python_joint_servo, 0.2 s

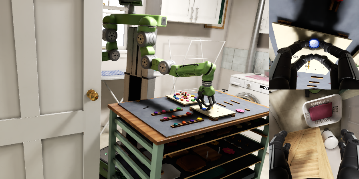R joints 20 -13 84 47 73 -163 -7, 477 -338 104, 0 0 -100, 49 87 0, 126, tips 18 -74 147, 18 74 147, -18 74 147, -18 -74 147. L joints 82 19 57 30 38 -133 47, 109 727 57, -18 2 -98, -12 -99 0, 22, tips 18 18 146, 18 -20 146, -18 -7 142, -18 6 142. Torso joints 742. Base. Camera 1425 1238 522, -74 -62 -27, -65 76 6
right.servo_j([0.345, -0.226, 1.469, 0.817, 1.278, -2.841, -0.124])
right.gripper.move(0.126)
right.move_thumb(0.018, -0.074, 0.147)
right.move_index(0.018, 0.074, 0.147)
right.move_middle(-0.018, 0.074, 0.147)
right.move_ring(-0.018, -0.074, 0.147)
left.servo_j([1.431, 0.324, 0.987, 0.523, 0.666, -2.322, 0.828])
left.gripper.move(0.022)
left.move_thumb(0.018, 0.018, 0.146)
left.move_index(0.018, -0.020, 0.146)
left.move_middle(-0.018, -0.007, 0.142)
left.move_ring(-0.018, 0.006, 0.142)
torso.move(0.742)
base.move(0.000, 0.000, 0.000)

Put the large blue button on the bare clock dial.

left.servo_j([1.431, 0.321, 0.981, 0.527, 0.660, -2.312, 0.822])
left.gripper.move(0.007)
left.move_thumb(0.018, 0.006, 0.141)
left.move_index(0.018, -0.001, 0.140)
left.move_middle(-0.018, -0.003, 0.140)
left.move_ring(-0.018, 0.002, 0.140)
